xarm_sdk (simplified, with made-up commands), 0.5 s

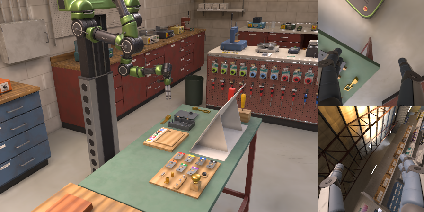R 481 -302 1943, 67 -59 44, 6 -56 -83, 126, tips 0 -75 146, 12 74 147, -12 74 147. L 303 351 969, 3 3 -100, -59 81 1, 126, tips 0 75 145, 12 -74 147, -12 -74 147. Base. Camera 1560 -1434 1760, -56 74 -38, 80 59 -3
right.set_servo_cartesian([480.9, -301.8, 1942.6, -61.8, -19.9, -141.9])
right.set_gripper_position(850)
right.move_thumb(0.0, -74.9, 145.6)
right.move_index(11.5, 73.7, 146.7)
right.move_middle(-11.5, 73.7, 146.7)
left.set_servo_cartesian([303.0, 351.3, 969.5, 179.5, 2.2, -144.0])
left.set_gripper_position(850)
left.move_thumb(0.0, 75.2, 145.4)
left.move_index(11.5, -74.1, 146.5)
left.move_middle(-11.5, -74.1, 146.5)
base.move(0.0, 0.0, 0.0)

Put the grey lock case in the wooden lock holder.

right.set_servo_cartesian([511.0, -326.1, 1809.9, -82.8, -33.7, -140.8])
right.move_thumb(0.0, -74.8, 145.6)
right.move_index(11.5, 73.6, 146.8)
right.move_middle(-11.5, 73.6, 146.8)
left.set_servo_cartesian([390.1, 291.8, 945.4, 180.1, -0.3, -163.9])
